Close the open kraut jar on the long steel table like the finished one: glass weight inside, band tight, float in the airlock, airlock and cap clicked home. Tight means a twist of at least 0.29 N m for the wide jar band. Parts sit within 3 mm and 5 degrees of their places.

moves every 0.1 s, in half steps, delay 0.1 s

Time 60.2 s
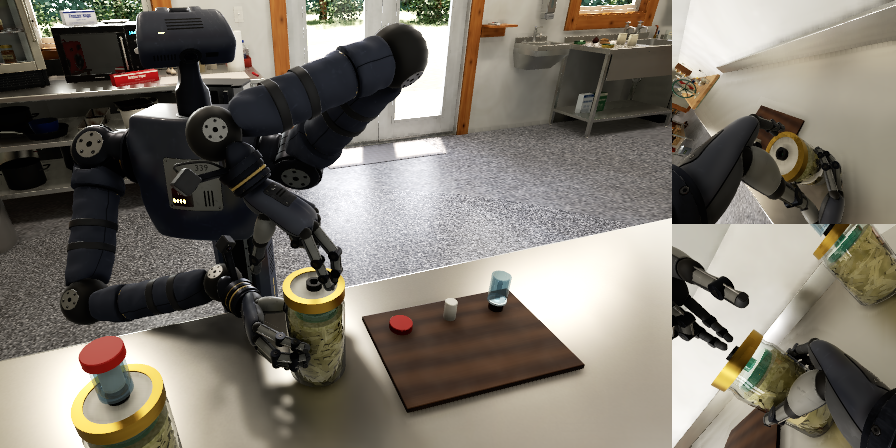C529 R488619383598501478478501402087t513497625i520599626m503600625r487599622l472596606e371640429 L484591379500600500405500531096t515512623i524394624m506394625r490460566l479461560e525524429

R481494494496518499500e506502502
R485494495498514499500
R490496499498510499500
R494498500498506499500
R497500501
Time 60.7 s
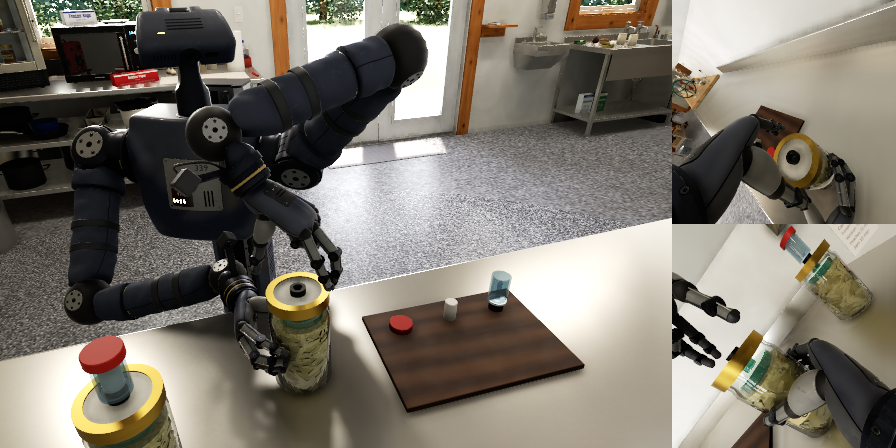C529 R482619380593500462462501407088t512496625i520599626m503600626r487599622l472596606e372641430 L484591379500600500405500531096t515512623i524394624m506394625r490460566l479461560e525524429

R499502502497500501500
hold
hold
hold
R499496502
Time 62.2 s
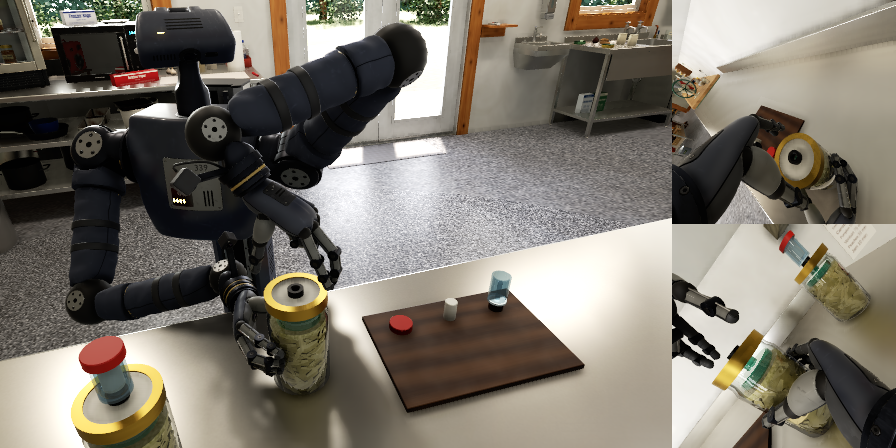C529 R482619380592500461461500408093t514494625i520602625m503602625r487601622l472598606e372642430 L483591379500600500405500531096t515512623i524394624m506394625r490460566l479461560e525524429

Rt500497500m500502500r500504500l500504498
Rt501497499i501502500m501502500l500507496
Rt501497499r501502500l500507496
Rt501498500
hold
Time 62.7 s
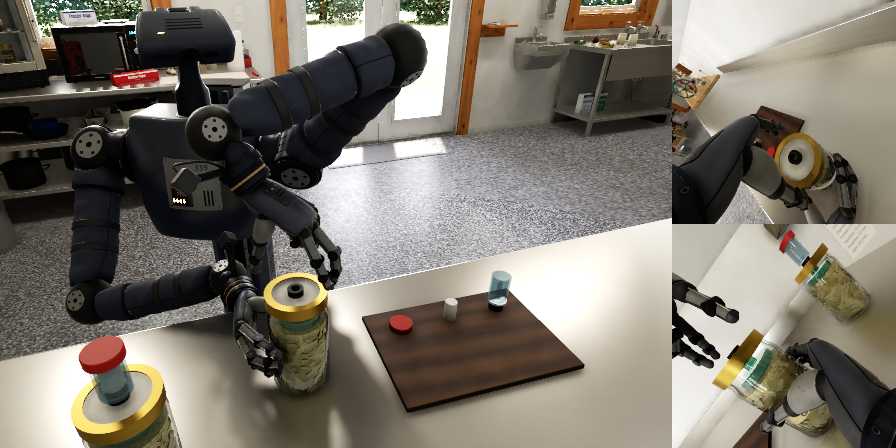C529 R482619380592500461461500408096t514489623i521606624m504606626r487607622l473602603e372642430 L483591379500600500405500531096t515512623i524394624m506394625r490460566l479461560e525524429

hold
R500500500l499502499
Rt500499500
hold
hold
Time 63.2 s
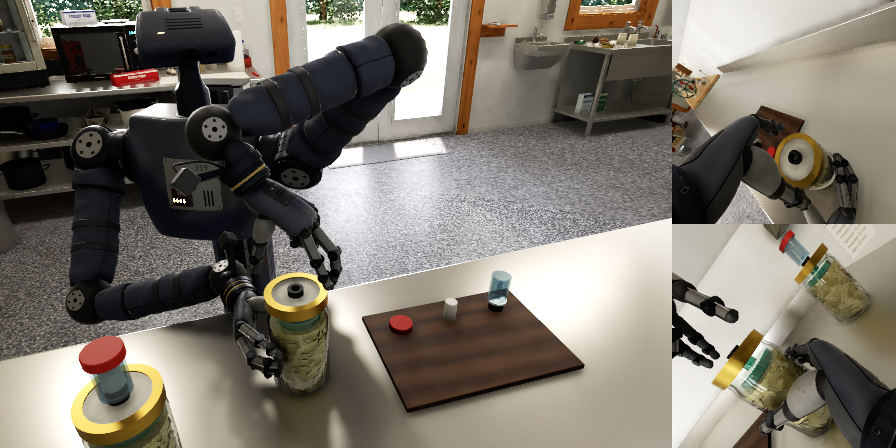C529 R482619380592500461461500408096t515488623i521605624m504606626r488607622l472604603e372642430 L483591379500600500405500531096t515512623i524394624m506394625r490460566l479461560e525524429

L501500498500524500500
L501500498500552500500
L504500499500574500500
L504498499499590502500e583558542
L503500499499598502500
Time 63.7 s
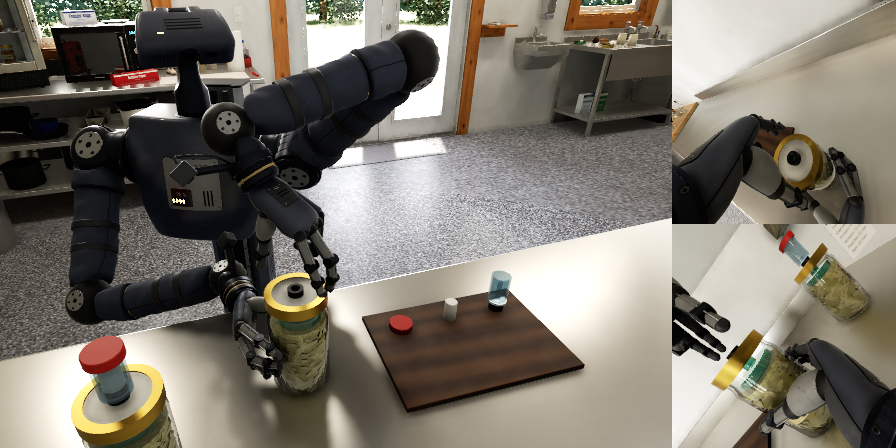C529 R482619380592500461461500408096t515488623i521605624m504606626r488607622l472604602e372642430 L484591379500600500421500562096t515512623i524394624m506394625r490460566l479461560e533528433

L503500499500598500500
L503500499501598498500
L500500500500598500500e562602535
L500500500500598500500
L503502499500598500500
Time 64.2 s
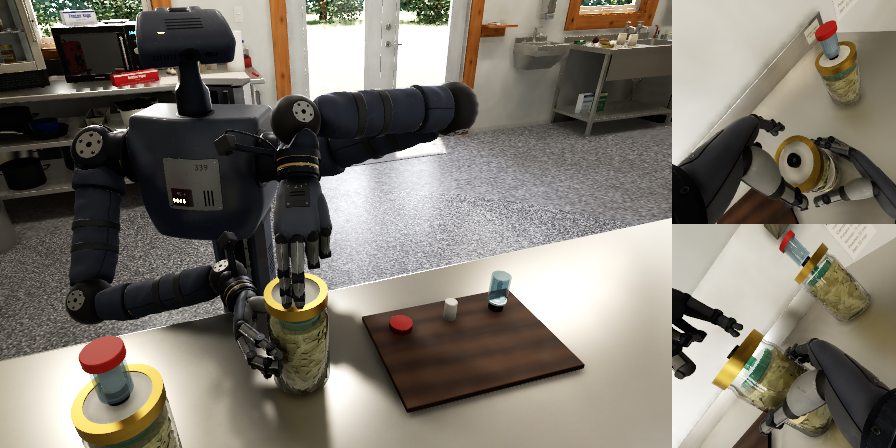C529 R482619380592500461461500408096t515488623i521605624m504606626r488607622l472604602e372642430 L484591379500600500503500600096t515512623i524394624m506394625r490460566l479461560e554552445

L503500497500598500500
L503500499500598500500
L501500498498600499500
L500500500498600499500e487490468
L500500500500598500500
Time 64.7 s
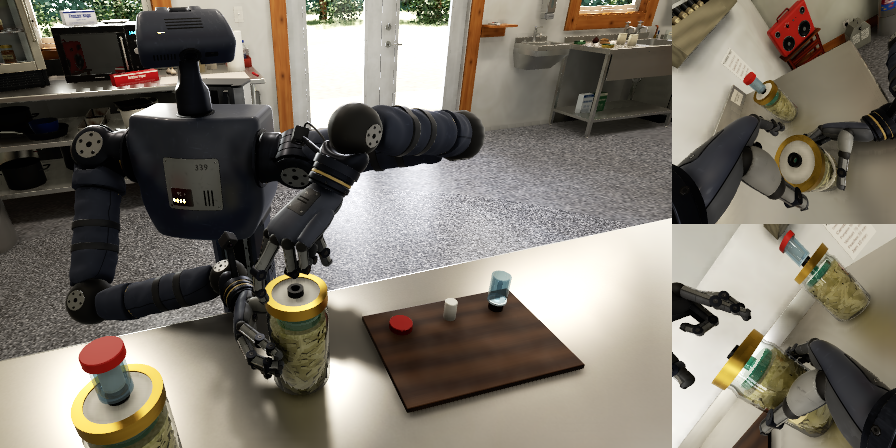C529 R482619380592500461461500408096t515488623i521605624m504606626r488607622l472604602e372642430 L485591378500600500582499557096t515512623i524394624m506394625r490460566l479461560e558562446

L500500500500598500500
L498498499499600502500
L497500501499600502500
L498500499500598500500
L498500499500598500500e445480430
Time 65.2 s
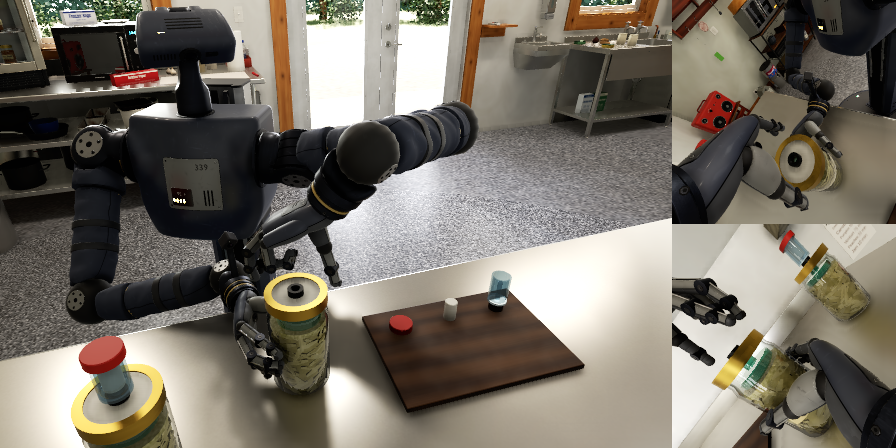C529 R482619380592500461461500408096t515488623i521605624m504606626r488607622l472604602e372642430 L485591378500600500595500468096t515512623i524394624m506394625r490460566l479461560e549554431

L498500499500598500500e441478437
L500500500500598500500e437466448
L499500502501598498500e438460459
L499500502499596497500e440458470
L500500500500582500500e444448486
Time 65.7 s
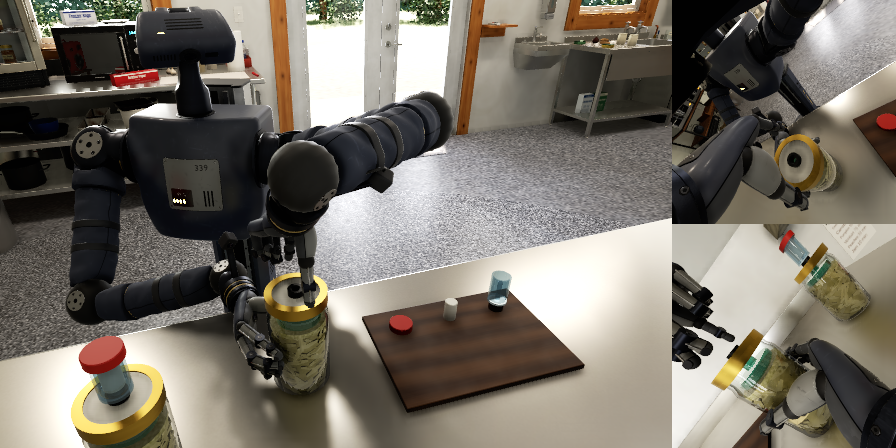C529 R482619380592500461461500408096t515488623i521605624m504606626r488607622l472604602e372642430 L485591378500600500530500405096t515512623i524394624m506394625r490460566l479461560e533546416

L500498500500562500500e451444501
L500498500500534500500
hold
hold
hold
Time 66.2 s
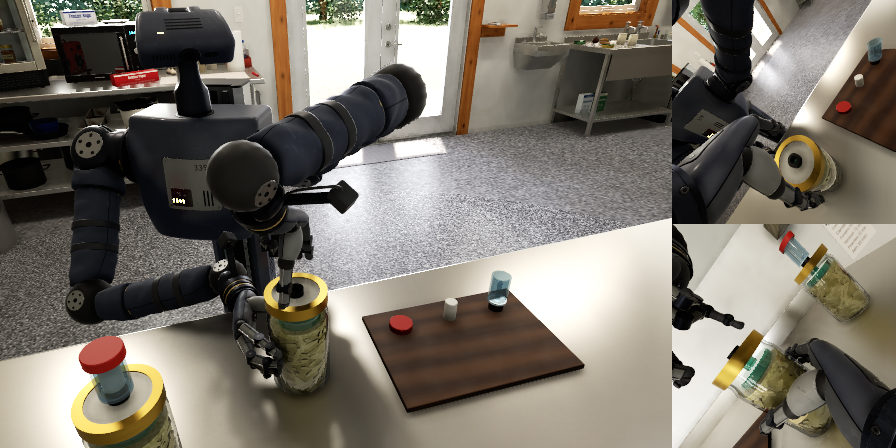C529 R482619380592500461461500408096t515488623i521605624m504606626r488607622l472604602e372642430 L484591378500600501483501402096t515512623i524394624m506394625r490460566l479461560e523537414

R503502499 L499510502
R503502497 L499520502
R503502497 L500530500
Rt500506501i500496501m500496500r500496500l500497502 L500534500t500491501i500504501m500504500
Rm500495500r500495500 L500528500t500490501i500505501m500505500
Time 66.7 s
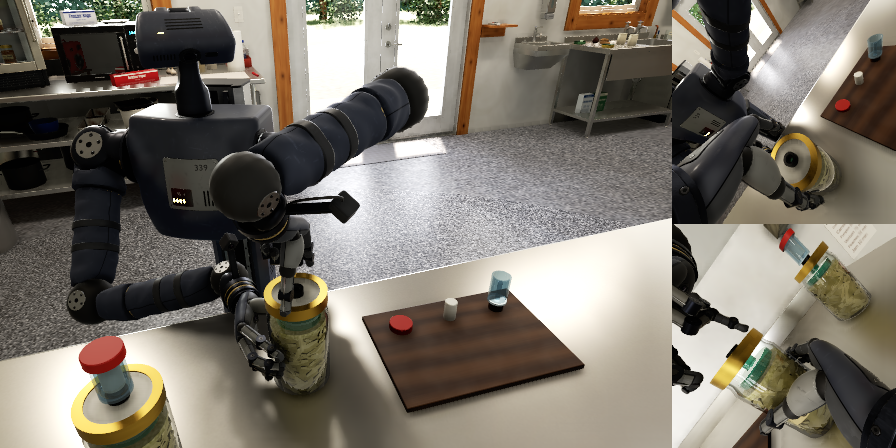C529 R483620380592500461461500408096t515488623i521605624m504606626r488607622l472604602e373642430 L485594378500600500483500401096t515512623i524394624m506394625r490460566l479461560e524538414

R499500502t500507501i500494501r500495500l500497502 L499516502i500505501m500505500
Rt500502501i500498500m500495500r500495500l500496502 Lt500498500i500506500m500505500
Ri500499501m500500499r500495500 L500502500500502500500i499500500m500505500
Rt500507503i500496501m500499500r500499500l500496502 Lt499497501i499500500m500501500
Rt500513503i500493501m500499500r500499500 L500500500500496500500t500485502i500506502m500505501r500500499l500500499
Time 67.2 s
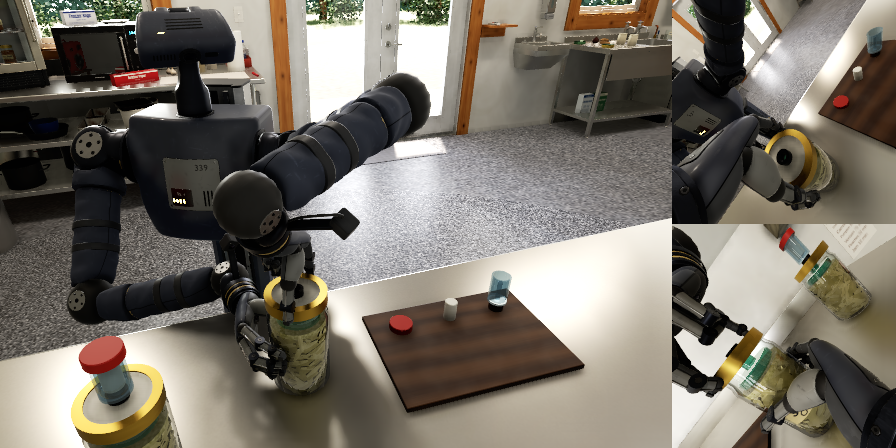C529 R483620379592500461461500408096t515490623i521602625m504601625r488600622l472599605e373642430 L485599378500600500483500402090t516505624i524400625m506399625r490460566l479461560e524539413

Rt500517504i500491502m500497501r500498500 L498500499500480500500t500474501i500513502m500511500r500500497l500500497
Rt500515503 L500500500500460500500t501466499i499517502m500517500l501500497e511496510
Rr500497501 L500500500500440500500r500500497
Rt500512502m500496500r500496501 L499500502500426500500r500500497l501499498
Ri499491502r500496501 L499500502500420500500l501500498
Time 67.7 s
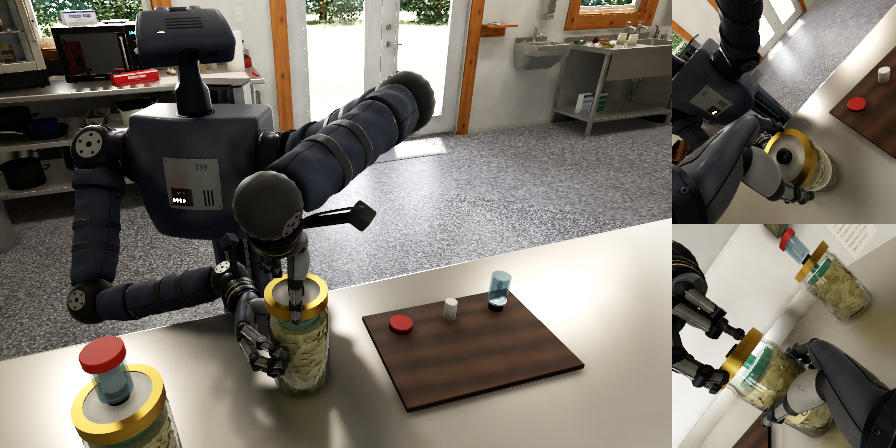C529 R483620380592500461461500408090t515495625i521601626m504601626r488600621l472597606e373642430 L485599378500600500511500401087t515502624i524401625m506400625r490460563l479461557e527539415

L499500502500420500500r500500497l500500498
L499500502500420500500t501468499r500499497l500500498e553524543
L499500502500420500500
L500500500500420500500r500499497l500499498
L500500500498422499500
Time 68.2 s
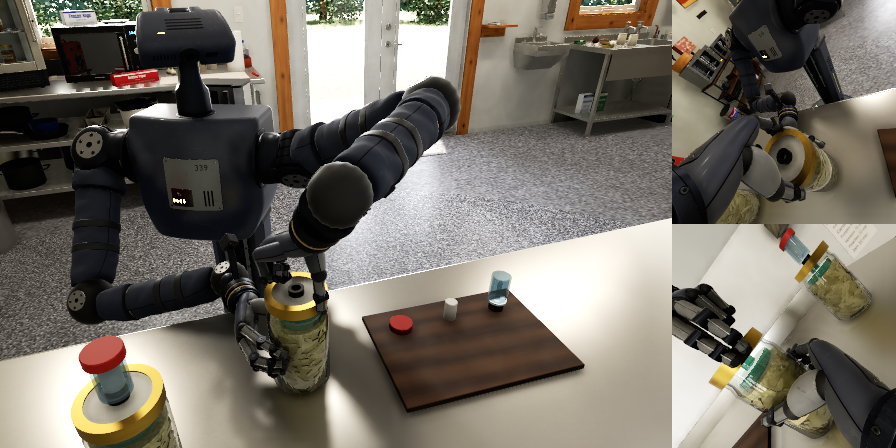C529 R483620380592500461461500408090t515495625i521600626m504600625r488599622l472597606e373642430 L485599379500600500572500430087t516502624i524400625m506400625r490459559l479460554e540543426

Rt498511502m500498500r500498500 L500500500498422499500
L498500499500420500500i498517502r500499499l500499499
L499500497500420500500
L498500499500420500500
L498500499500420500500r500499499e517494558
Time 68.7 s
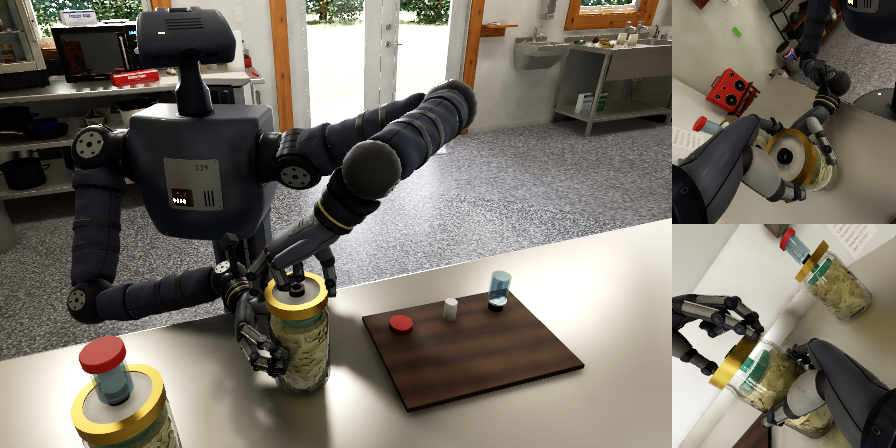C529 R483620380592500462462500408090t515495625i521600626m504600625r488599622l472597606e373642430 L485598379500600500600500506087t516502624i524400625m507400625r490458557l478459552e552548443

L499500497500420500500
L499500497500420500500
L499500497500420500500e456406551
L499500497501418498500
L499500497501420498500
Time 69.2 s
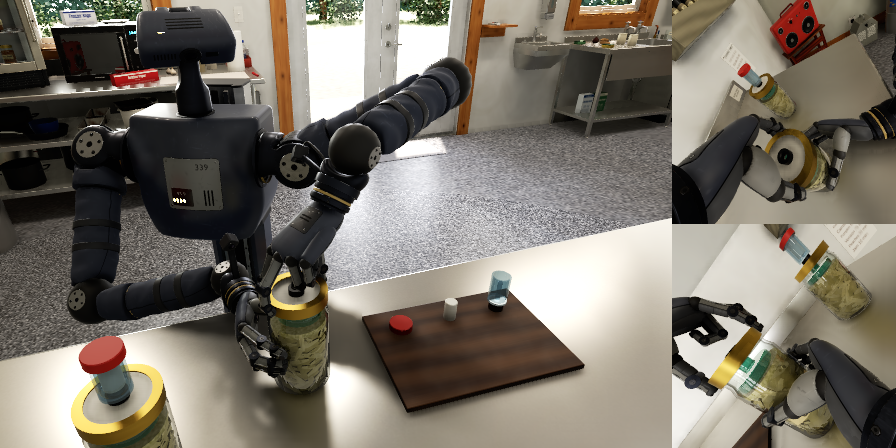C529 R483620380592500461461500408090t515495625i521600626m504600625r488599622l472597606e373642430 L485598379499600500574501568087t516502624i524401625m507400625r490457556l478458551e550537458

L499500497500430500500e382386520
L499500497500438500500e412430505
Rt499510502i501492502r500497501 L501502498502440501500e454468491
L501500498502434501500e480490477
L501500496500428500500e489498463
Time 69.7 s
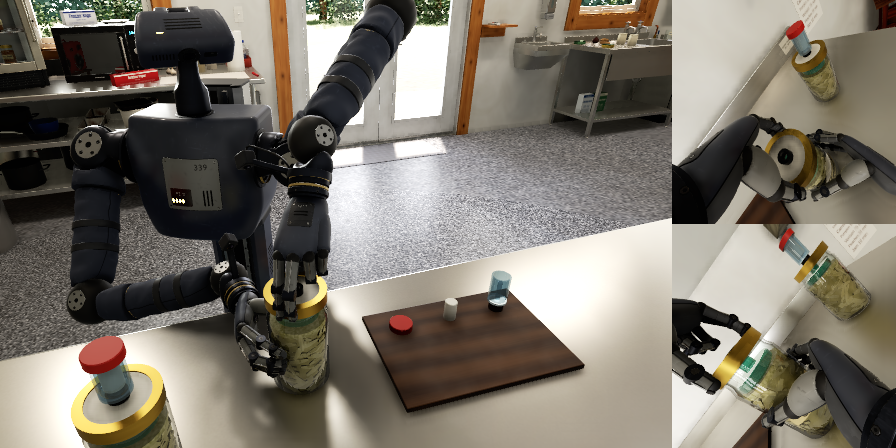C529 R483620380592500461461500408090t514494625i521600626m504600625r487599622l472597606e373642430 L484598379500600500510500599087t516502624i524401625m506400625r490457556l478458551e526512463

L499500496500424500500e488502448
L499500497500420500500e487506437
L499500497500418500500e486510426
L501500496500418500500e484516419
L501500498502420501500e484522419
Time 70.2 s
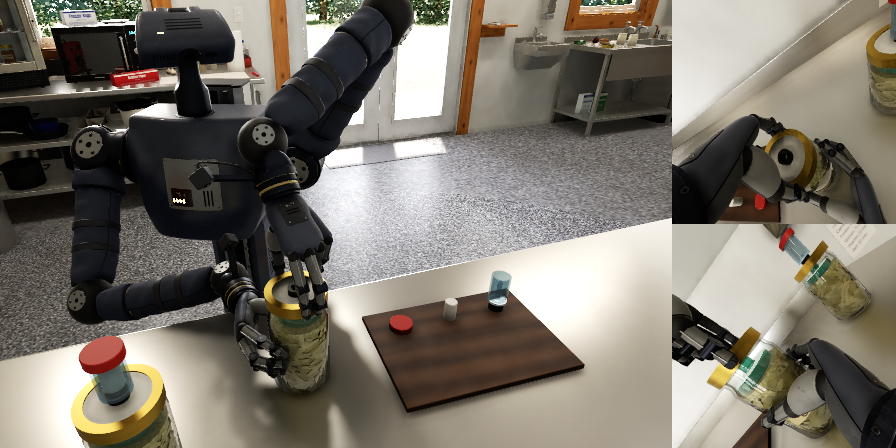C529 R483620379592500461461500408091t515494625i521600626m504600625r487599622l472597606e373642430 L484598379500600499442501581087t516502624i524401625m506400625r490457556l478458551e522512448

L501500498502420501500e486528422
L501500498500418500500e487534424
L500500500500422500500e488536433
L500500500502434501500e492532447
L502500501502448501500e495524463
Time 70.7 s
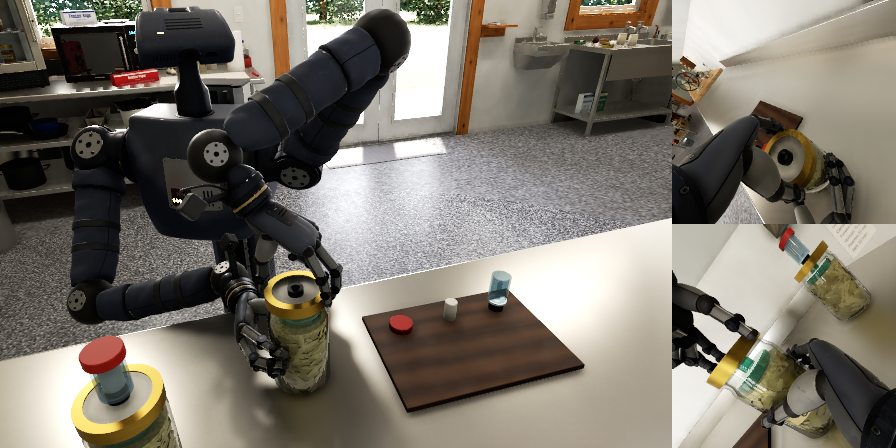C529 R483620379592500461461500408091t515494625i522600626m504600625r488599622l472597606e373642430 L484598378501600499402501519086t515502624i524401625m506400625r490457556l478458551e518520428

L499500502500470500500
hold
hold
hold
hold
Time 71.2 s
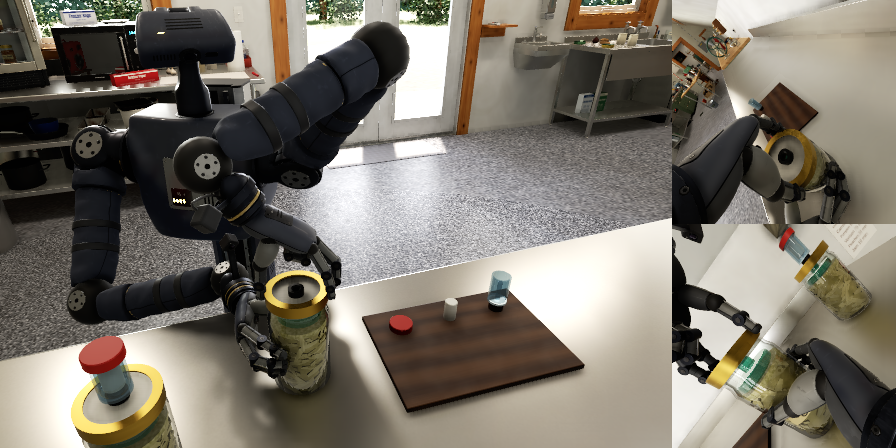C529 R483620379592500461461500408091t515494625i522600626m504600625r488599622l472597606e373642430 L484598378501600500400500495086t515502624i524401625m506400625r490457556l478458551e517523423

Ri499492501m500498501r501498500 L499496502
L499492502
L499490502
L499490502
L500490500
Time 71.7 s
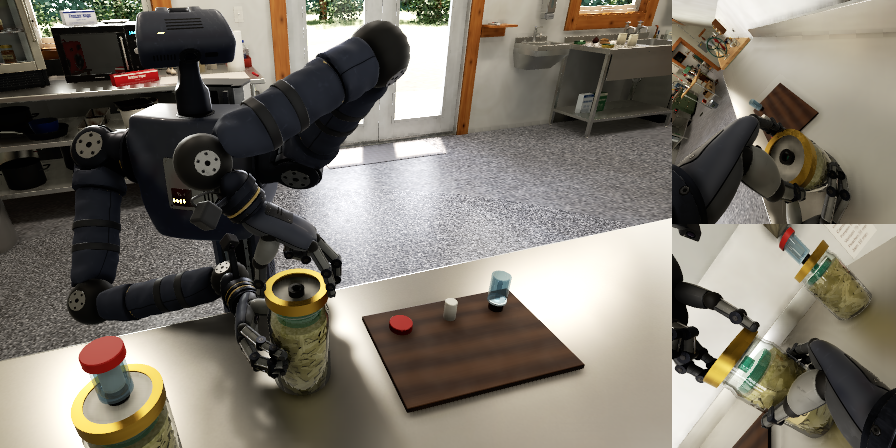C529 R483620379592500461461500408090t515494625i521600626m504600626r488599622l472597606e373642430 L484597378500600500400500495086t515502624i524401625m506400625r490457556l478458551e517522424

L500490500
L498490499
L497492501
L499494502
hold
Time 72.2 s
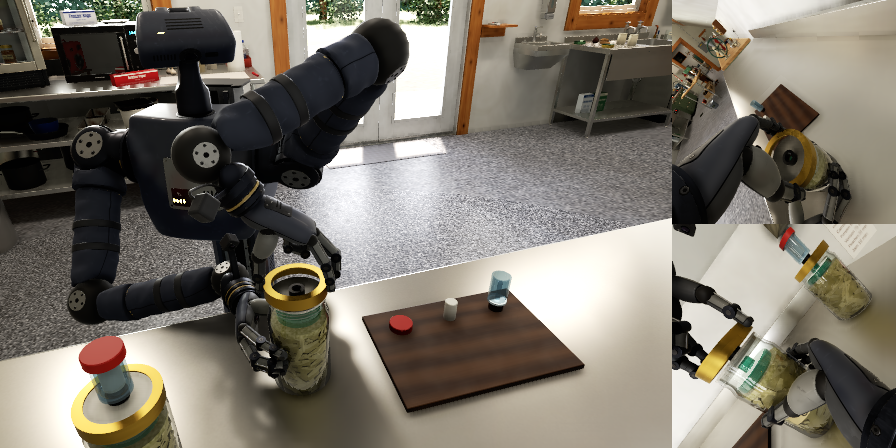C529 R483620379592500461461500408090t515494625i521600626m504600626r488599622l472597606e373642430 L484594378500600500400500495086t515502624i524401625m506400625r490457556l478458551e517522425

hold
hold
Rt499505501i500496501m500498500r500498500 L500488500
Rt500501500i500500501m500500501r500500501 L504474501
Rt500499500i500502500m500502500r500502500l500501499 L527468502e527504519
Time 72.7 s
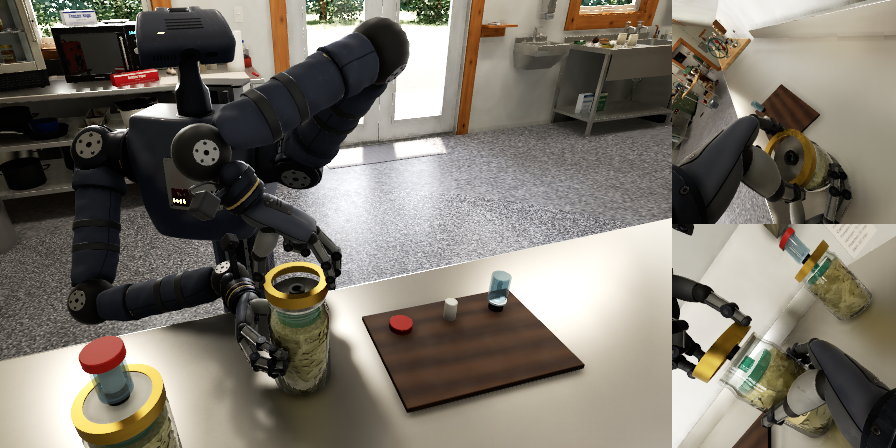C529 R483620379592500461461500408091t515494625i521600626m504600626r488599622l472597606e373642430 L484593378500600500400500495086t515502624i524401625m506400625r490457556l478458551e517521425

Rt500497499i500502499m500503500r500503500l500503499 L555468505
Ri500502499m500504499r500504500l500504498 L582482508500498500500
Rm500503500r500503500l500503499 L597500511
Rt500498499i500503499r500504500l500505497 L597520511500498500500e566530543
Rt500497500i500503500m500501500 L594536509e553524543
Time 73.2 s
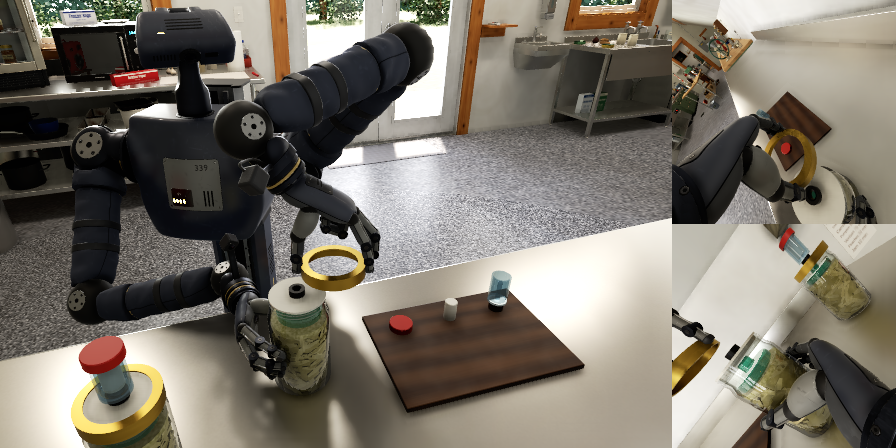C529 R483620380592500461461500408096t515491624i521603625m504604626r488604622l472600605e373642430 L501587380500600500400500494086t515502624i524401625m506400625r490457556l478458551e530525434

Rm500501499 L584552508e536516539
Rt500498500 L575564508501498498500e533524528
L566574505e536538512
L556584503500498500500
L547588505
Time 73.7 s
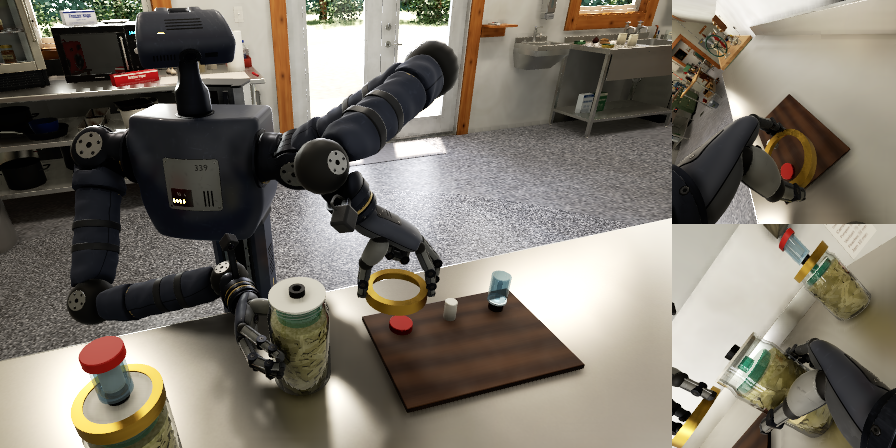C529 R483620380592500461461500408096t515489623i521604625m504606625r488607622l472601604e373642430 L523602382500600500400500493086t515502624i524401625m506400625r490457556l478458551e543533443

Ri500502499 L539586504
L530572504
L524558504
Ri500503499 L516538501
L510522501
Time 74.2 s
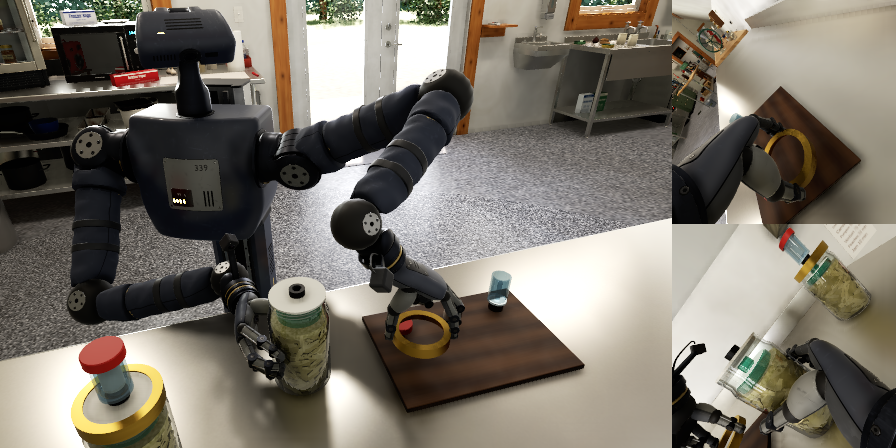C529 R483620379592500461461500408096t515488623i521604625m504606625r488607622l472601604e373642430 L534624382500600500400500492086t515502624i524401625m506400625r490457556l478458551e549544442

Ri499504499 L504510501500498500500
Ri500501500
Ri500499500
hold
hold
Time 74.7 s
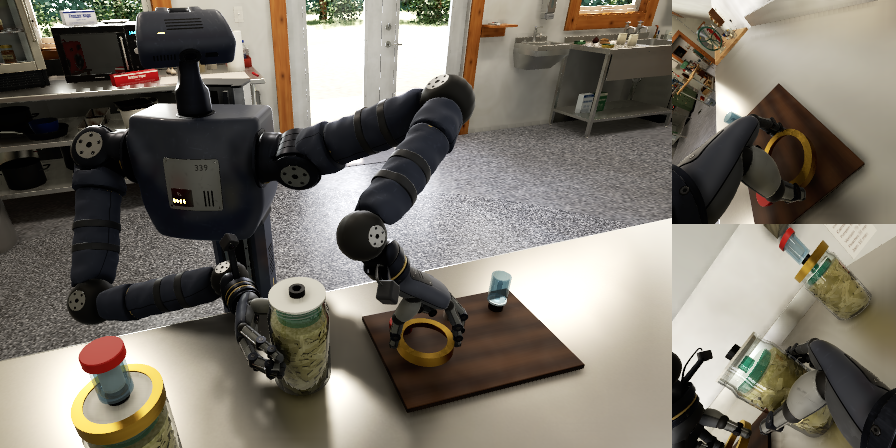C529 R483620380592500461461500408096t515488623i521606624m504606625r488607622l472601604e373642430 L535627383500600500400500491086t515502624i524401625m506400625r490457556l478458551e550545441

hold
Ri500503499
L500502500
L500512500
L500524500
L500534500
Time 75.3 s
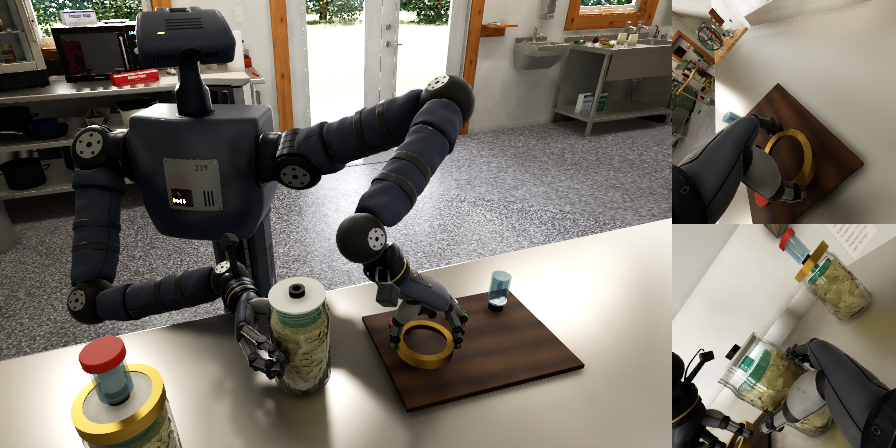C529 R483620380592500461461500408096t515488623i521606624m504606625r488607622l472601604e373642430 L535629382500600500400500491086t515502624i524401625m506400625r490457556l478458551e550545440

L499534502
Ri500501500 L499526502
Ri501500500 L500516500
Ri500499500
Ri500499500
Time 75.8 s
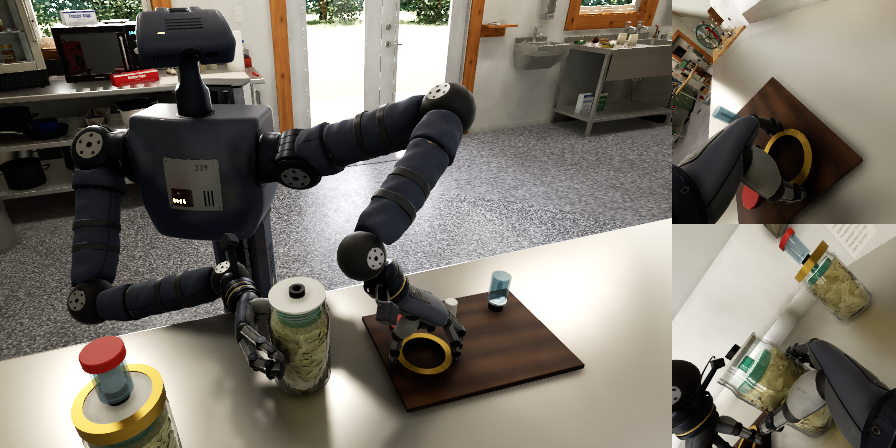C529 R483620380592500461461500408096t515488623i521606624m504606625r488607622l472602604e373642430 L535636382500600500400500491086t515502624i524401625m506400625r490457556l478458551e549548437

Ri499500500
Ri500501500
hold
Lt500473500i498514502m501513500
Lt500489501i499506501m500506500
Lt500501500i500499500m500499500
Lt500502500i500498500m500498500
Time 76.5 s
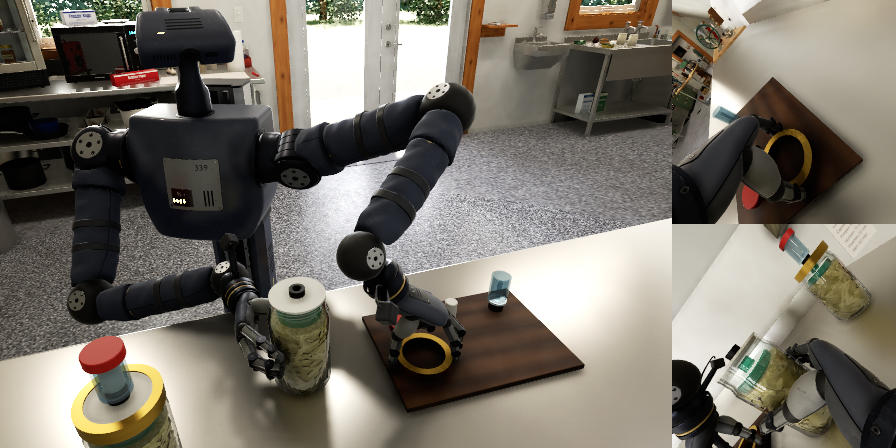C529 R483620380592500461461500408096t515488623i521606624m504606625r488607622l472602604e373642430 L535636382500600500400500491088t515503624i524400625m506400625r490457556l478458551e549548437

Lt500503500i500497500m500497500
Lt500503500i500498500m500496500
Lt500508499i500496499m500496500r500500503l500501501
Lt500506499r500501504l501503503
Lr500502507l501502505
Ll501501503
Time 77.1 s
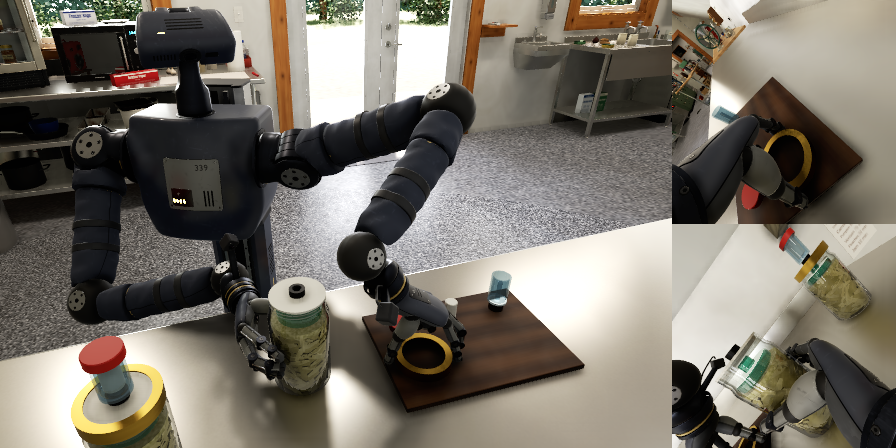C529 R483620379592500461461500408096t515488623i521606624m504606625r488607622l472602603e373642430 L535636382500600500400500491096t515512623i524395624m506394625r490458558l478460552e549548437

Lt500497501i500504501m500503500r500501506l500500505
L499490502t500489501i500515501m500511500l500500504
L499474502500502500500t500488501i500516501m500512500
L494448500500510500500t500488500i500513500m501512500
L487424500500518500500t500494501i500502500m501501500
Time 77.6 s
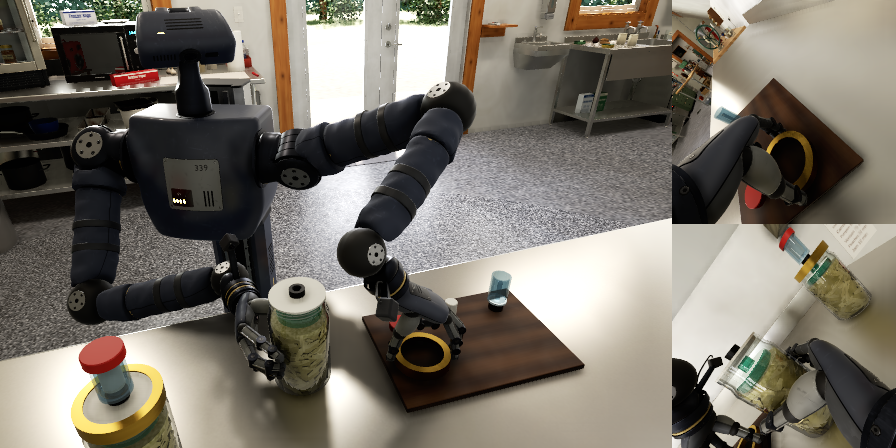C529 R483620379592500461461500408096t515488623i521606624m504606625r488607622l472602603e373642430 L535634383500600500400500491090t515507624i524403625m506401625r490460566l478461559e550547439

L472412501500526500500t500484503i499508502m500506501r500500498l501500498
L458410501500534500500t500473502i498514502m500512500r500500497
L448414500501536498500t501467502i498518502m500516500l501500497
L442422498501536498500t501468501r500500497l501500497
L438430497500536500500m500516499r500500497
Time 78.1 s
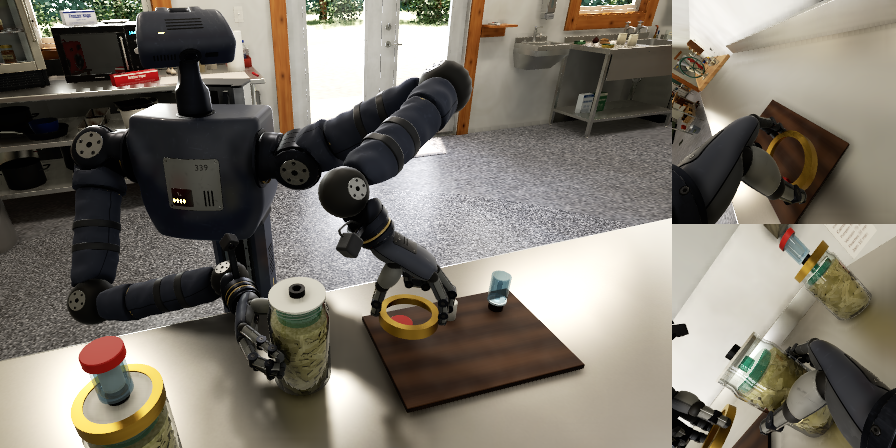C529 R483620380592500461461500408096t515488623i521606624m504606625r488607622l472603603e373642430 L526610383500600500402500518087t515505624i524403625m506402625r490460564l479461557e549539448

L434438497499536502500r500500497l500500498
L428444495499536502500r500500497l500500498
L422448494500538500500
L415454491500536500500r500499497l500499498
L409464487502534501500
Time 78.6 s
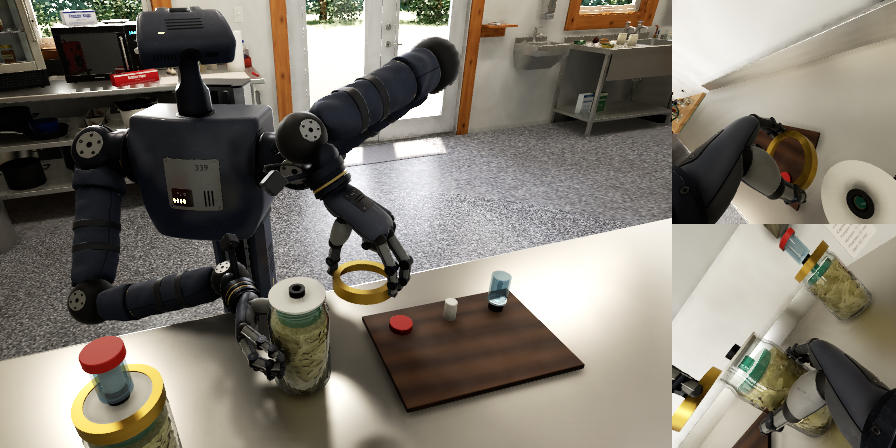C529 R483620380592500461461500408096t515488623i521606624m504606625r488607622l472603603e373642430 L507593382501600500414501551086t515505624i524404625m506402625r491460559l479461554e543530449

L416476487501528503500
L428486489499520502500r499499498l500499499e469482471
L450494492499514502500e481498469
L470498495499508502500e493504477
L487500496r500498499l500499499e498504487
